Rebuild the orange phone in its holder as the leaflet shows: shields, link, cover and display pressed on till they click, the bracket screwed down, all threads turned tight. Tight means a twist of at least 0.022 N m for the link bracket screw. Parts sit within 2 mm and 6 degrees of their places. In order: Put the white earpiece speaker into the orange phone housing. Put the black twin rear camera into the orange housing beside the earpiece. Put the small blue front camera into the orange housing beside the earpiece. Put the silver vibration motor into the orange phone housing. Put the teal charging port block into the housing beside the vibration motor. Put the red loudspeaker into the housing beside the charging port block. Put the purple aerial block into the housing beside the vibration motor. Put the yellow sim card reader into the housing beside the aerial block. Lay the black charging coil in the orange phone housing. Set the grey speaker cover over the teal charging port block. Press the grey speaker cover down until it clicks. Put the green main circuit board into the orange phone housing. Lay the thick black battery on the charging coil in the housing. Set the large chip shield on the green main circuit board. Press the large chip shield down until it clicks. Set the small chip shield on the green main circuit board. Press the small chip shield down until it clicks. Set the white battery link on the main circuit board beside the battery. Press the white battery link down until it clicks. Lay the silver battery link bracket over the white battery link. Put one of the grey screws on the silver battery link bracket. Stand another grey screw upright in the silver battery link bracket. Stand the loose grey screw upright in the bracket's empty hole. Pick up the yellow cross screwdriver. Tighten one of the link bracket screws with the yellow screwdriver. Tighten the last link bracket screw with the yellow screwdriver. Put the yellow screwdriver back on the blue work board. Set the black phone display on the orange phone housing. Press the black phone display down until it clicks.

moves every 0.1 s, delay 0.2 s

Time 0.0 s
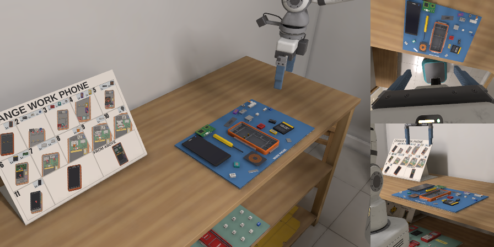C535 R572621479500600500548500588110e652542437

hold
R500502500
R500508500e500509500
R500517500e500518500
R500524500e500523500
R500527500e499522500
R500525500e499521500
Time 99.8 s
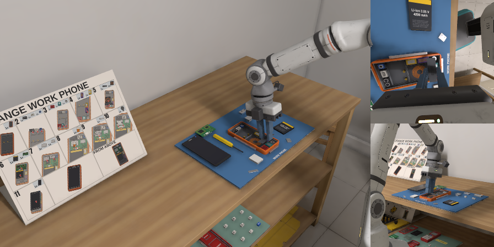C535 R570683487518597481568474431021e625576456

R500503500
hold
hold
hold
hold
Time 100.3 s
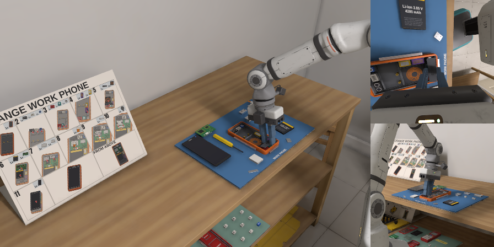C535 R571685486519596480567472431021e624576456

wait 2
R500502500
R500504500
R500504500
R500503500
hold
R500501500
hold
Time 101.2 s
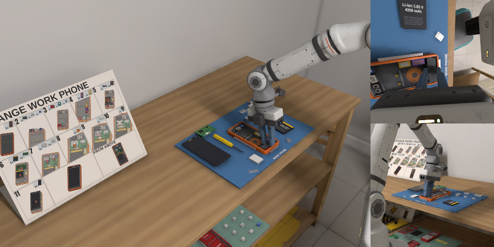C535 R571687486519596480567472431021e624577457

hold
hold
hold
R500500500500500500505
hold
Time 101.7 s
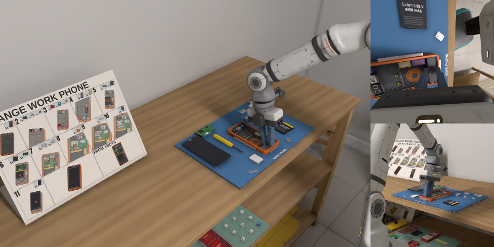C535 R571687486519596480567472431020e624577457

hold
hold
hold
R500498500
R500497500
R500496500
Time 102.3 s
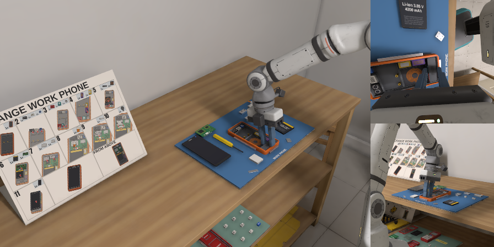C535 R571687486519596480567472431025e624577457

R500495500
R500494500
R500495500
hold
hold
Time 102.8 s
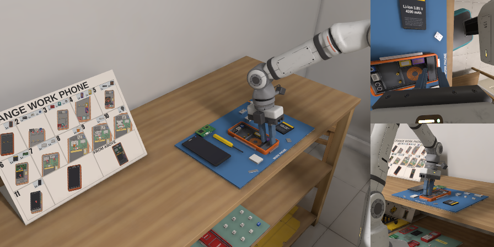C535 R571684486519596480567472431025e625576456

hold
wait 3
R501501500506500505476
R501503499511500511500
R501503498513500513500
R500504500513501512500
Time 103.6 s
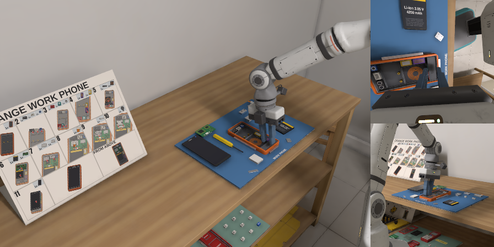C535 R571685486512599488569483430013e628573453

R500504500508501508500
R501503500503500503500
R500504501
R500504500
R500502500
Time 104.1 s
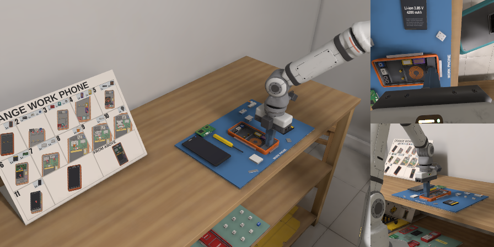C535 R571687486500600500569500428000e633571449

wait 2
R500505500
R500508500
R500510500
R500512500
hold
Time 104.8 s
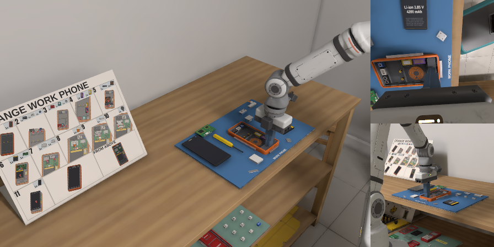C535 R571688486500600501569500428000e633571449

hold
R501508499
R501505499
R501504499
R501502499
